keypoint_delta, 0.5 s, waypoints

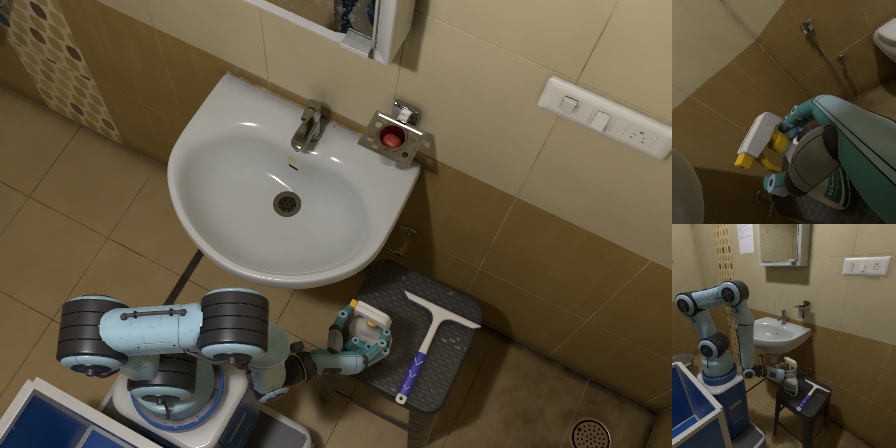R 94 1809 508, 44 24 86, 87 11 -47, 71, tips 18 11 148, 29 100 149, 7 100 149, -12 48 79, -25 47 71. Camera 2456, 1 93 38, 100 -1 0

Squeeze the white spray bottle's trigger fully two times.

R502501500510502493486499508t500507500i500492500m500492500l500500500
